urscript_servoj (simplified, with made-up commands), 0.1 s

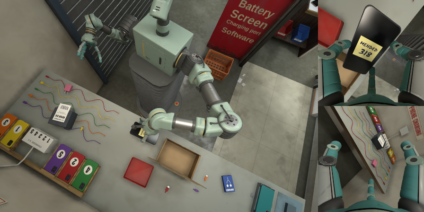R joints -18 29 69 139 130 -105 76, 304 -396 1031, 83 42 -38, 55 -75 38, 142, tips 0 -82 147, 71 41 147, -71 41 147. L joints 115 54 -110 124 -108 81 -62, 449 213 1022, 20 -18 -96, -30 -95 11, 96, tips 0 57 147, 52 -29 147, -46 -22 147. Torso joints 367. Base. Camera 528 324 1857, -27 -16 -95, -59 81 3
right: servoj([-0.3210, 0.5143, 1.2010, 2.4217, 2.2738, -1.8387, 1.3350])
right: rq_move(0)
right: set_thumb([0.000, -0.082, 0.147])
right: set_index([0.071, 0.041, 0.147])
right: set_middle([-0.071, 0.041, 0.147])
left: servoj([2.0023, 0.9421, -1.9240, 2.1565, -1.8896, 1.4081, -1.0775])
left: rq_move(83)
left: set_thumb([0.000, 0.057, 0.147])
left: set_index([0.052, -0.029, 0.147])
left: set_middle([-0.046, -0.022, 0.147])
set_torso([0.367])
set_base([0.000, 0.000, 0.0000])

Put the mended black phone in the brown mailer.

right: servoj([-0.2207, 0.6854, 0.9642, 2.4100, 2.2329, -1.8752, 1.3125])
left: servoj([2.0870, 1.1321, -2.0106, 2.1053, -1.8631, 1.5150, -1.4058])
left: rq_move(109)
left: set_thumb([0.000, 0.051, 0.147])
left: set_index([0.033, -0.019, 0.146])
left: set_middle([-0.032, -0.022, 0.146])
set_base([0.000, 0.000, 0.0001])
